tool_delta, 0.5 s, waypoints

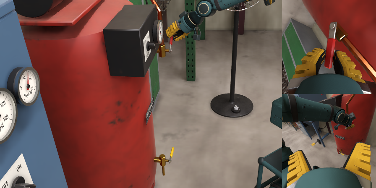R 441 484 1455, -82 25 -52, -51 11 85, 87. L 85 600 1434, -74 64 23, -66 -61 -44, 19. Camera 1572, -5 53 85, 100 9 0

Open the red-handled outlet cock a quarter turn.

R500500500 L506520491489499458492
